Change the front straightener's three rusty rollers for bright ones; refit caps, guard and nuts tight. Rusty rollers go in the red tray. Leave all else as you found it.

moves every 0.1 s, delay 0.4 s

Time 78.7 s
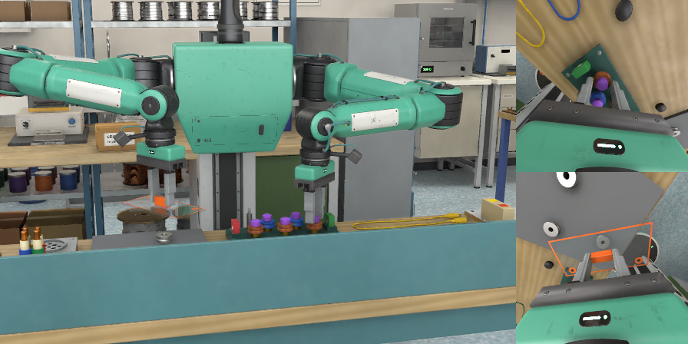C514 R444606603501600500429500570039e357536636 L533618614500600499449499414034e611559664

R482531498500517500500
R493530499500513500500
R498525500e503507496
R500517501e503503496
R501509501
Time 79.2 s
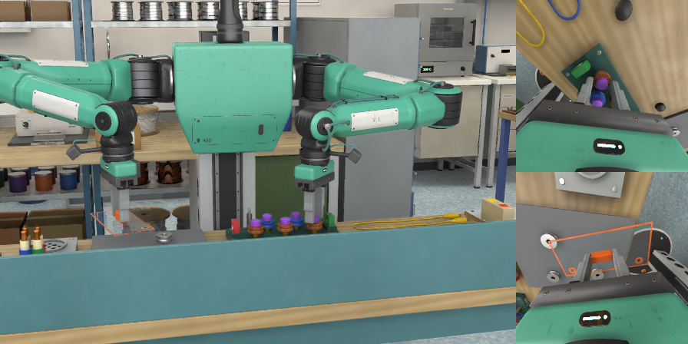C514 R425616599501600500455500589039e346542646 L533618614500600499450499414034e612559664

R501504502
R501501502500500500500
hold
hold
R500501501 L500499501500500500465
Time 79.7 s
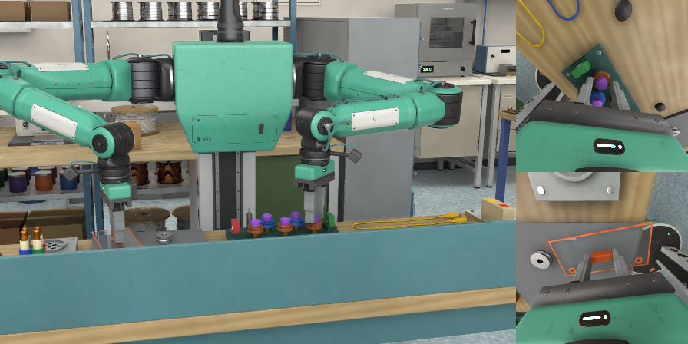C514 R425625599500600500460500591039e347544645 L533618614500600499449499414034e611559664

hold
hold
hold
hold
hold
hold
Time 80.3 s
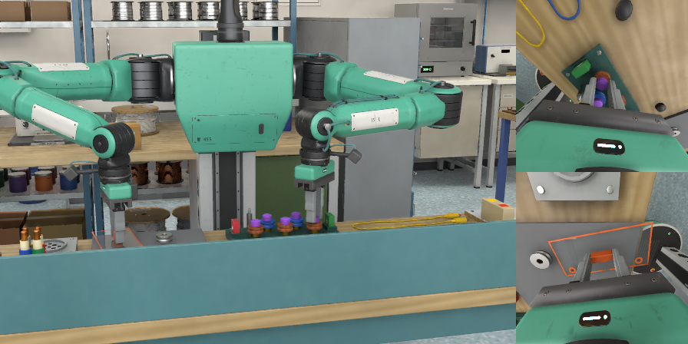C514 R425625599500600500460500592039e347544645 L533618614500600499450499414021e611559664

hold
L501500500
hold
hold
R501501501500500500511
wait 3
R500495502 L502498500
R500489501 L502495500
R502479501500498500500 L502492500
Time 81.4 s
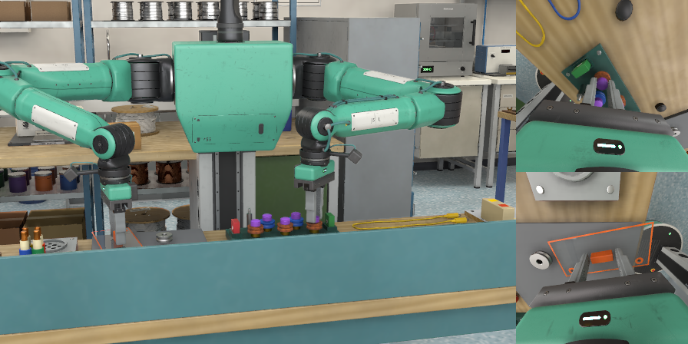C514 R425625599500600500460500592050e347545645 L533618614500600499450499414021e611559664

R504468502500493500500 L501489500
R514463504500488500493 L502485501
R529466505500485500500 L504485501
R543474506500483500500e528486475 L513487503
R551484507500482500500e536487470 L528490507
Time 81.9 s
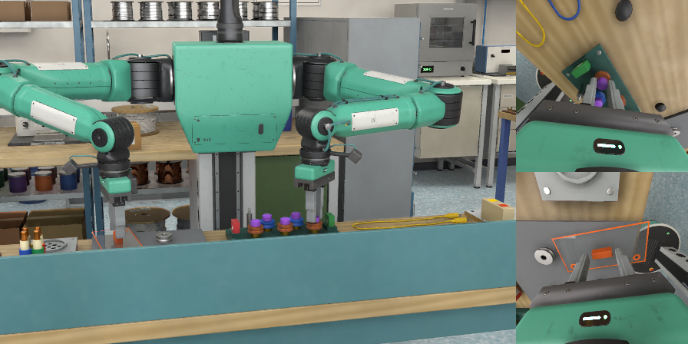C514 R425617599500600500456500590050e346542646 L533616614500600499449499414021e612558664

R554493508500483500500 L541493511
R555497509500483500500 L550495514e529495535
R555499509500483500500 L553498514e530494539
R554499508500482500500 L554500514
R554500508500482500500 L553500514
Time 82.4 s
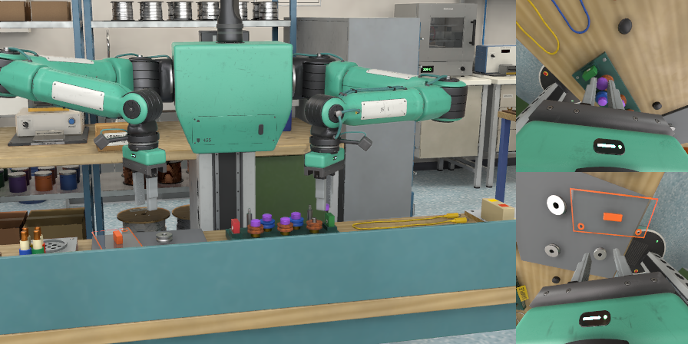C514 R443607602500600500434500575043e355537638 L540611615500600499450499414021e616556667

R554498508499483499500e550499478 L552498513
R554499508499483499500e550498481 L546499512
R553499508500483499500 L537499510
R553500508500483500500 L524500507
R552499507500483500500 L513499504
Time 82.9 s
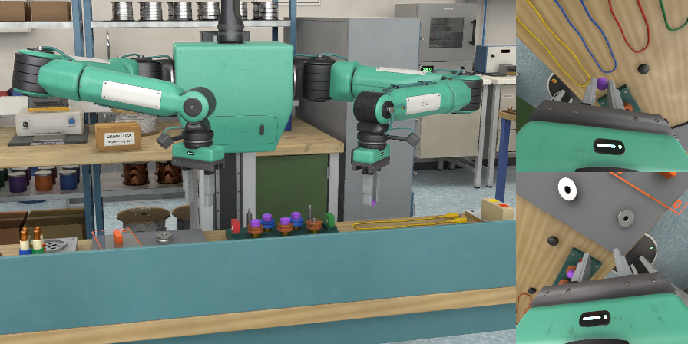C514 R475606607500600500412500548043e384535621 L571610623500600499449499414021e633553693

R552499507500483499500 L505499502
R552499508500482499500
R553500508499482499500e554504498
R553501508499483499500e554504501
R549507507500483499500e550509503
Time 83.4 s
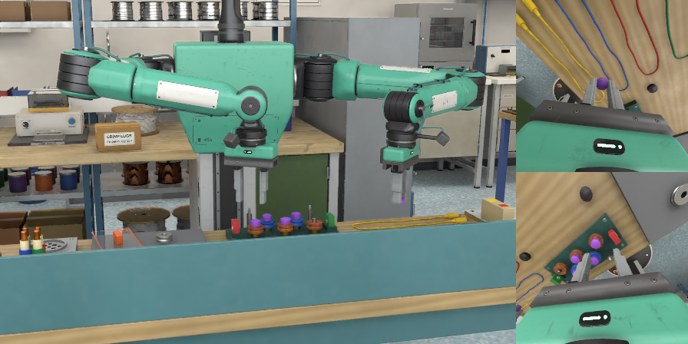C514 R503606611500600501402500519043e410536615 L583610626500600499449499414021e637553703

R541515507500483500500
R528520505499485500500
R513521503499489499500
R502520501500494499500
R498519500500497499500
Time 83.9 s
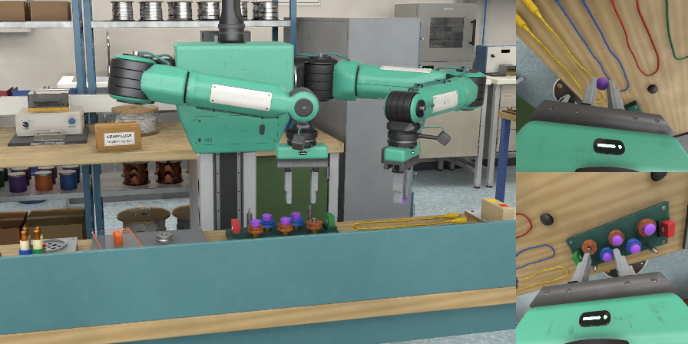C514 R529610615500600501401500487043e437540616 L583610626500600499450499414021e637553703

R499516501
R499510501
R500505501
R499501501
hold
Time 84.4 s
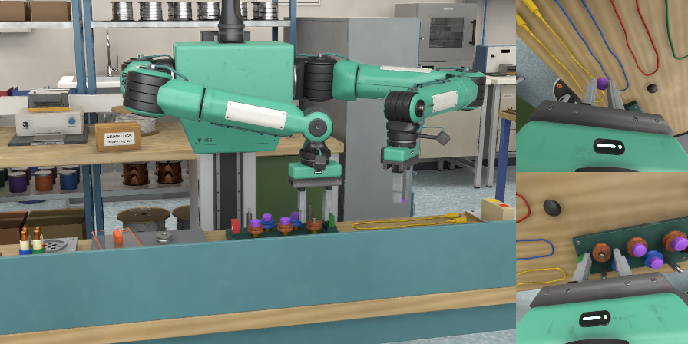C514 R533620615500600500403500476043e441546616 L583610626500600499449499414021e637553702

R498499501500500500460
R499499501500500500460
R499499501500500500462
hold
hold
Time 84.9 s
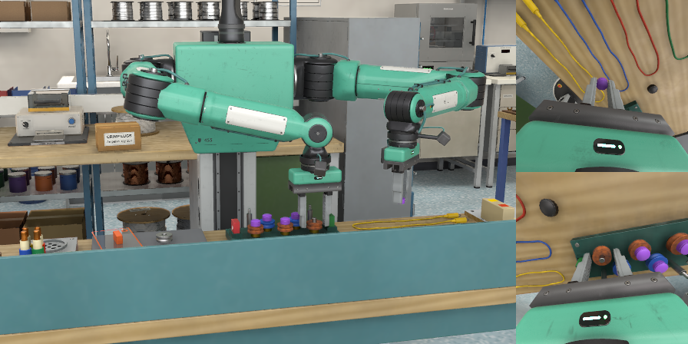C514 R533622615500600500403500476043e441547616 L583610626500600499450499414021e637553703

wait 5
L498498501
hold
hold
hold
R499494501
R499488501
R499482501
R498477500
R495471497
R489469492500501500500
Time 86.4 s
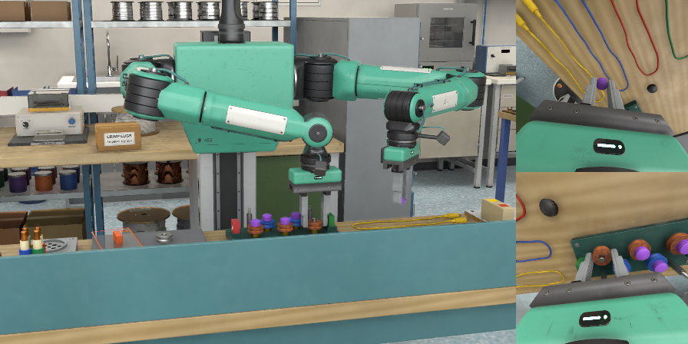C514 R533620615500600500403500476035e441546616 L583610626500600499450499414021e637553702

R478476482 L498499501
R467486471500501500500
R461493465
R458496463500501500500
R458498464
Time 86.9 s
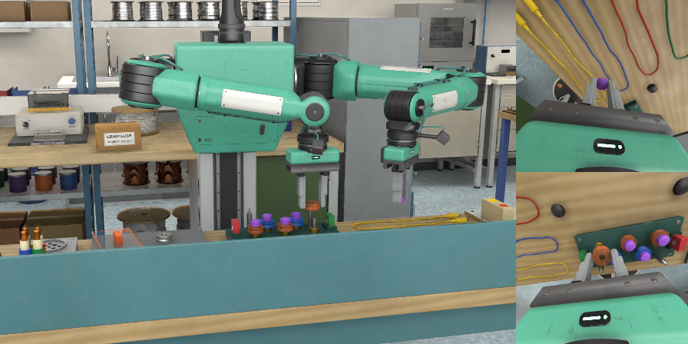C514 R529608611500600500403500477035e436540616 L583610626500600499450499414021e637553702

R458499464
R459499463e472500501
R458499463500501500500e476499501
R458499463
R458499464499501500500
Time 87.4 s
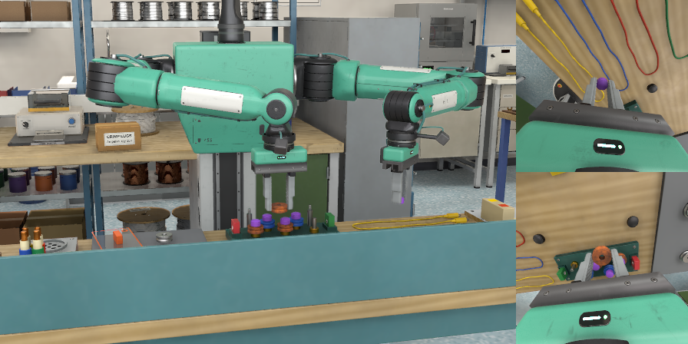C514 R509606592500600500402501478035e418540614 L583610626500600499450499414021e637553702

R459499464499501500500
R459499464
R459499463500501500500
R459499463
R458499464
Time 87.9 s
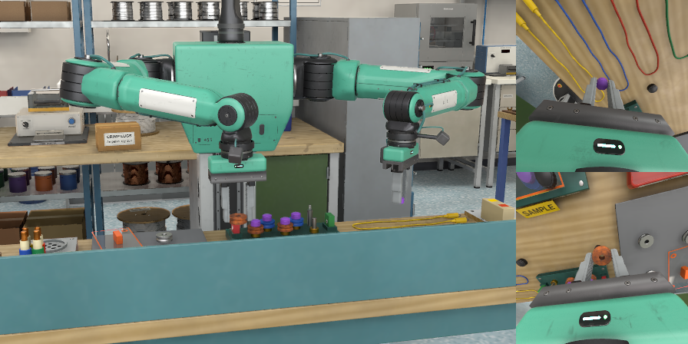C514 R488606572501600500402501479035e405540615 L582610626500600499450499414021e637553703

R458499464499501500500
R458499463
R459500463
R460504464500501501500
R461510466
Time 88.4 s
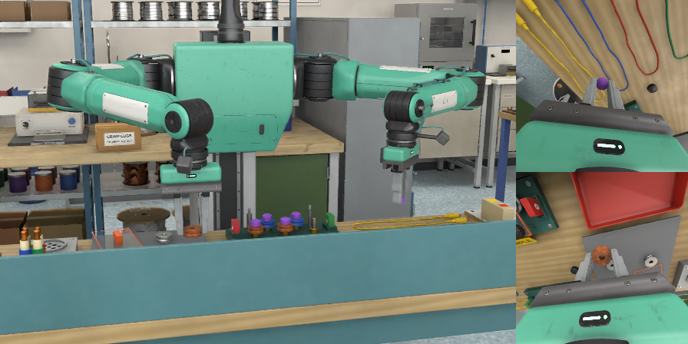C514 R467606552501600500402501481035e398543616 L582610626500600499450499414021e637553703

R469521473499501500500
R478531481
R489534491
R496530498
R500523501
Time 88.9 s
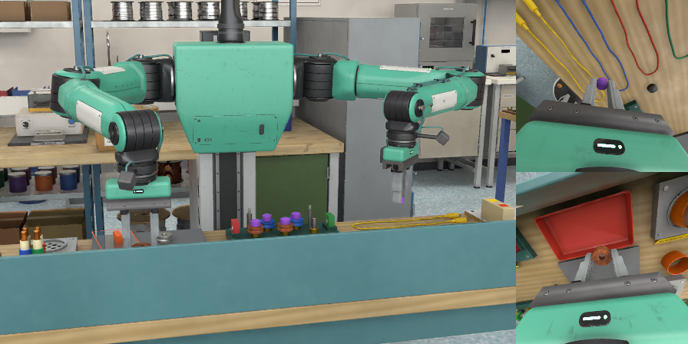C514 R447611533501600501402501482035e402548615 L582610626500600499450499414021e637553703

R499518502
R499511502
R499506502
R500501501
hold
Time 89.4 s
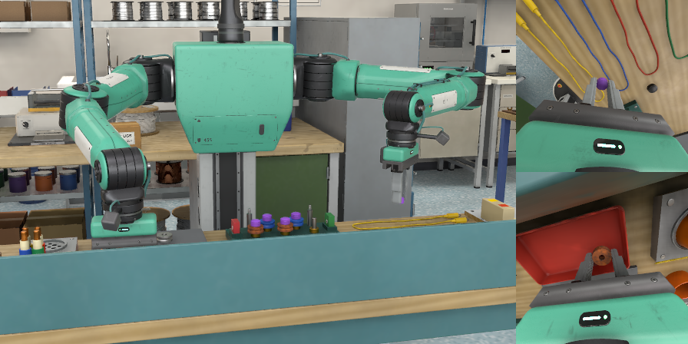C514 R445626530501600500402501482035e406556615 L582610626500600499450499414021e637553703

hold
hold
R499500502500500500510
R499500502500500500508
hold
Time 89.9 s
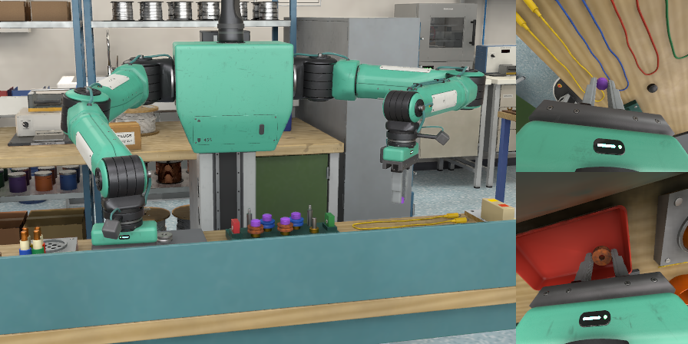C514 R445628530500600500402500482035e406557615 L582610626500600499450499414021e637553703

hold
R499495502
R499490502
R499481501
R499473502
R498470510500500500511
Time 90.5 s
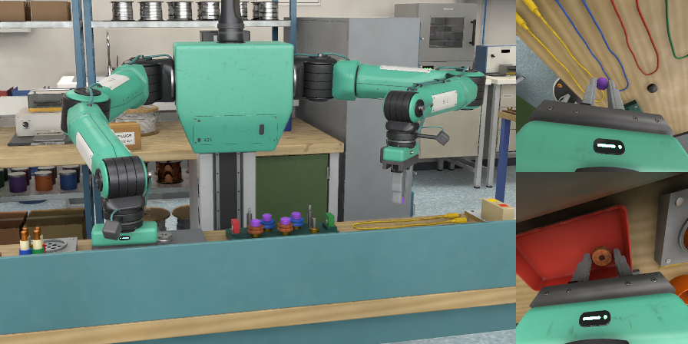C514 R445628530500600500402500482043e406557615 L582610626500600499450499414021e637553703

R494473524500499500500e467481505
R490481539e453481512
R487489547500498500500
R487496551
R487499551501498499500
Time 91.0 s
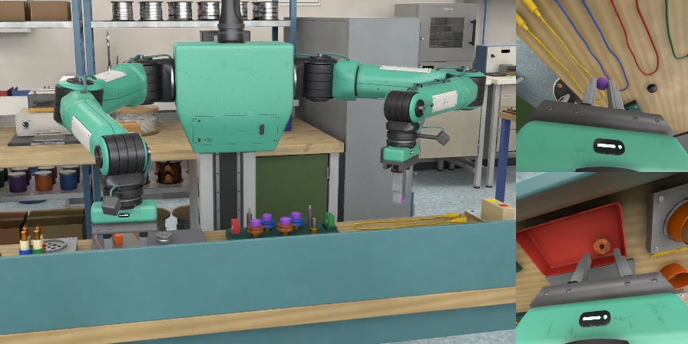C514 R444616534500600500402500482054e398549616 L583610626500600499450499414021e637553703

R488503550501498499500
R488507548501498500500
R491511540501498500500
R494515526
R497515513501499500500
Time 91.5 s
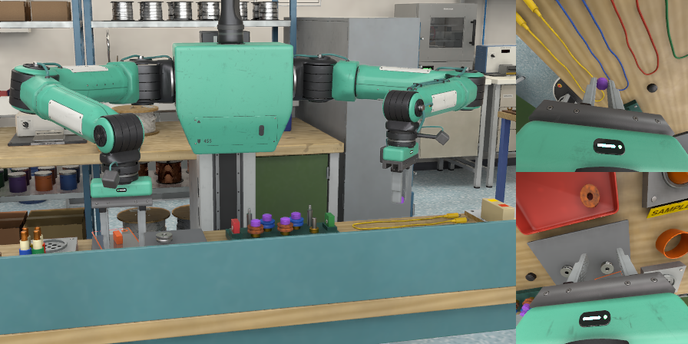C514 R437613559500600499402500479054e372544626 L582610626500600499450499414021e637553703

R499511505
R499505502
R499501501
hold
hold
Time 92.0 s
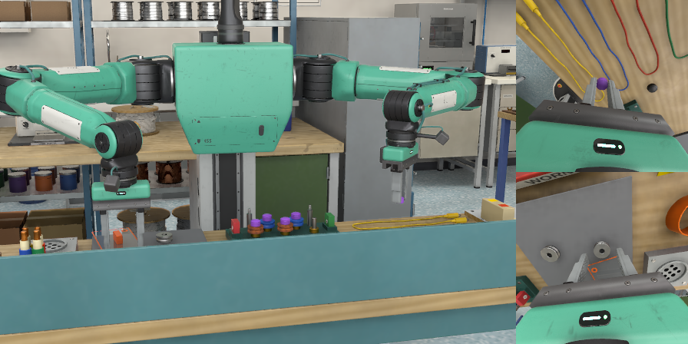C514 R434620571500600500403500477054e364547630 L582610626500600499450499414021e637553702

hold
hold
R500499501
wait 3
R500504501
R500508501
R500512501
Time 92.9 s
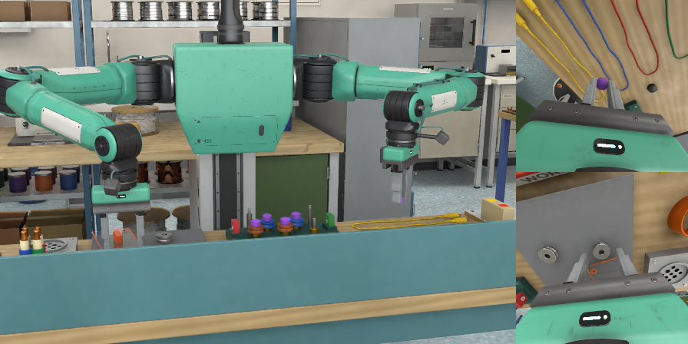C514 R434620571500600500403500477054e364547630 L582610626500600499450499414021e637553702

R500512501
R500510502
R500505501
hold
hold
R500499501500500500460
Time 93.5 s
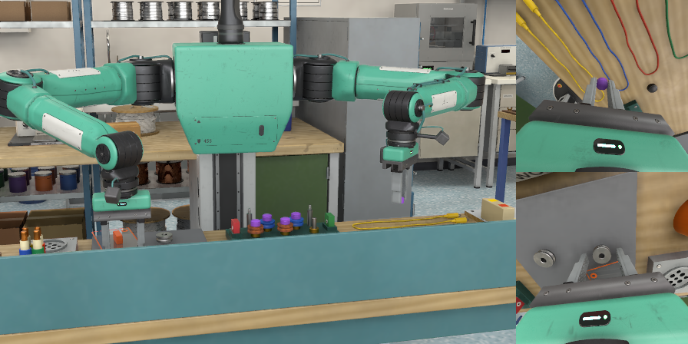C514 R435625571500600500403500477054e365549630 L582610626500600499450499414021e637553702

R500499501500500500460
R499499501500500500460
R499499501500500500490
R500499501500500500490
R500499501499500500490
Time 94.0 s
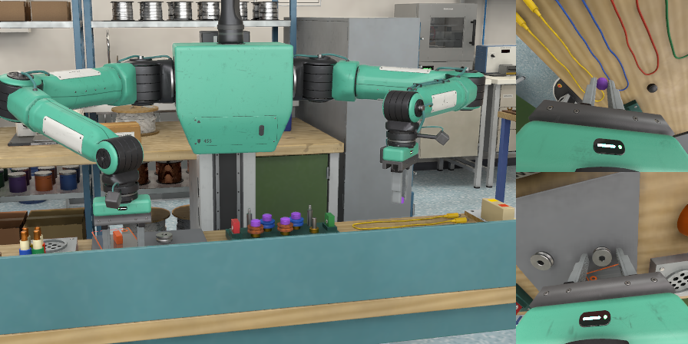C514 R435626571500600500403500477035e365550630 L582610626500600499450499414021e637553702

hold
hold
hold
hold
R499492501
R500484502
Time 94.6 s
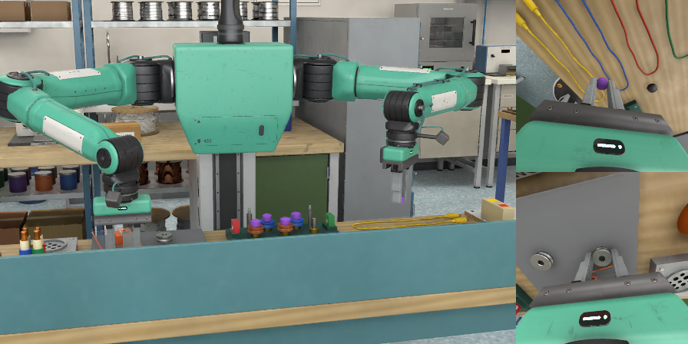C514 R435626571500600500403500477035e365550630 L582610626500600499450499414021e637553702

R502470502e502486499
R506461504e503483499 Le498498497
R520460510e509482495
R534466516
R545479520501500500500
R550488522
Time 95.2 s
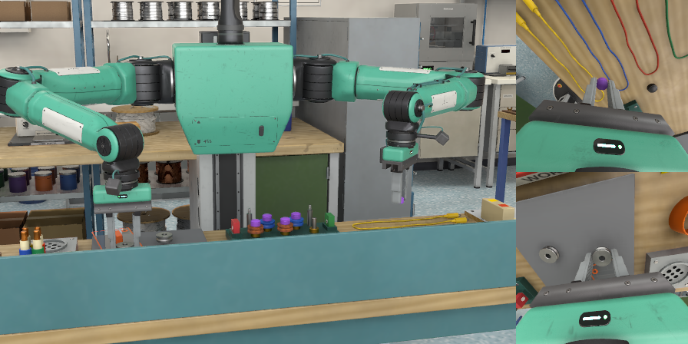C514 R435618571500600499403500477035e364547630 L582610626500600499450499414021e637554703

R551496524
R551499524
R552499524e537496484
R552499523
R551498523
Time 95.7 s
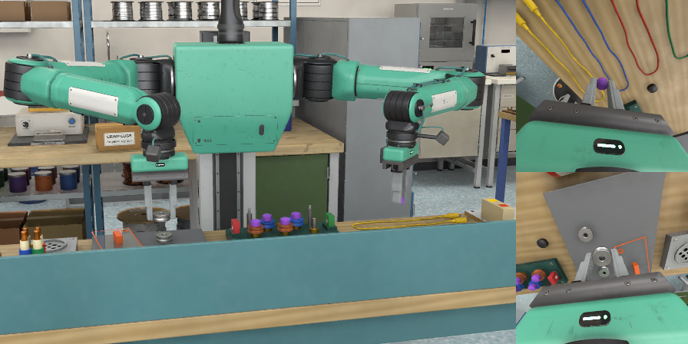C514 R458606581500600500403500477035e375540624 L582610626500600499450499414021e637553702

R550500524
R551499524
R551498524
R551498523
R551499523e549500495
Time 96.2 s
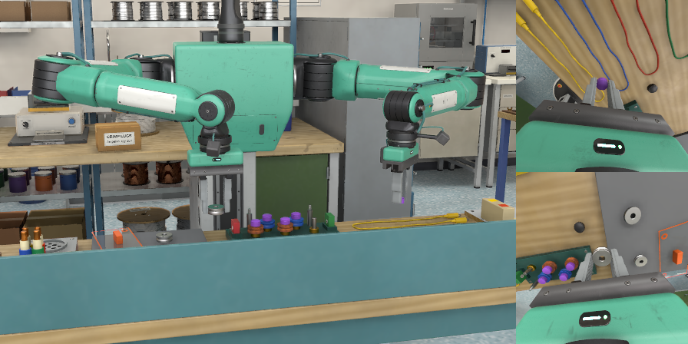C514 R485606593500600500403500477035e395539617 L583610626500600499450499414021e637553702

R551499524e548498498
R550499523
R549503523
R546507521
R534514516
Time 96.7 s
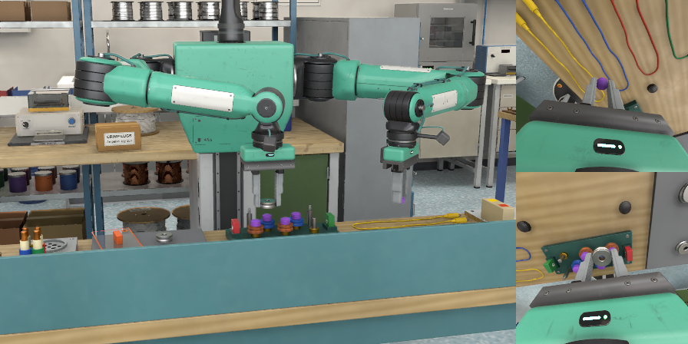C514 R509606604500600501403500477035e414539614 L583610626500600499450499414021e637553702

R520518510
R508514505
R501508502
hold
hold
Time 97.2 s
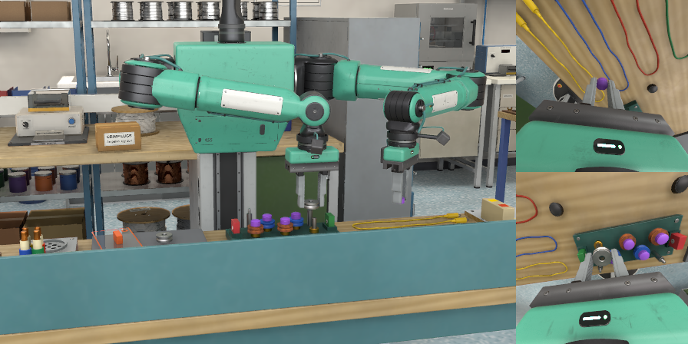C514 R533612615500600500403500477035e440542616 L583610626500600499450499414021e637553702

hold
R499501501
R499504500
R499507500
R499508501
R499510501
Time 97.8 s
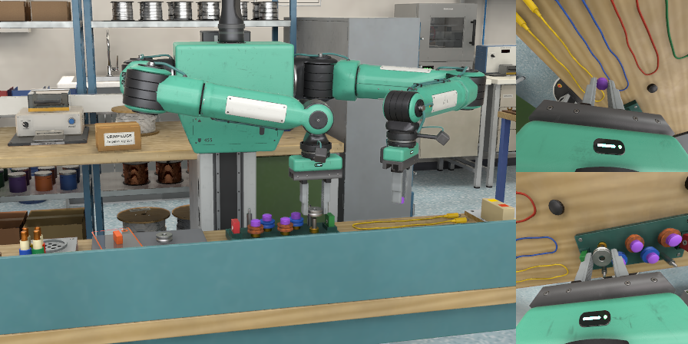C514 R533614615500600500403500477035e440544616 L583610626500600499450499414021e637553702

R499512501
R499510502
R499506501
R499502501
hold
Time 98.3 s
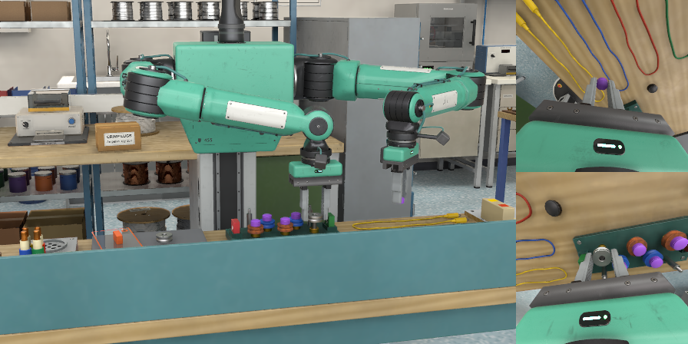C514 R533619615500600500403500477035e441547616 L583610626500600499450499414021e637553702

hold
R499499501499500500510
R499499501499500500508
hold
hold
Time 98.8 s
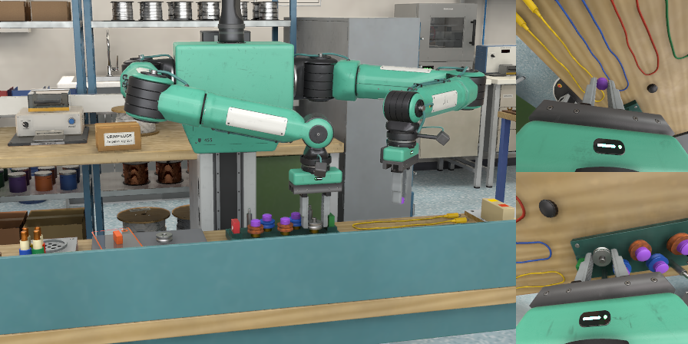C514 R533622615500600500403500477035e441548616 L583610626500600499450499414021e637553702

R499497501
R499492501
R498485501 L498499500
R495475500 L493499499
R488467499 L485499498
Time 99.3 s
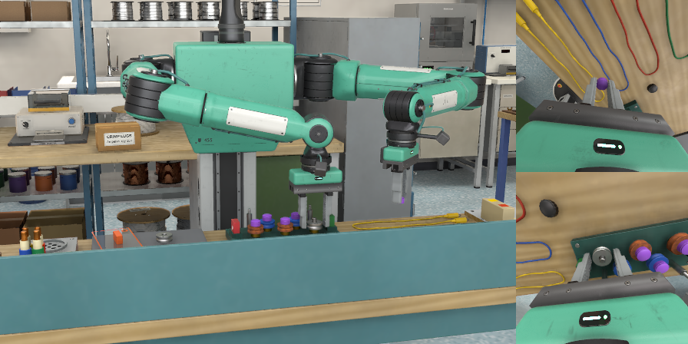C514 R533622615500600500403500477043e441548616 L583610626500600499450499414021e637553702

R474469495 L471499495
R458477491 L459498492
R448487488 L450499489e479501458
R446494488e452495499 L446499488e476500458
R447498488501500500500e451496501 L446499489e473503457
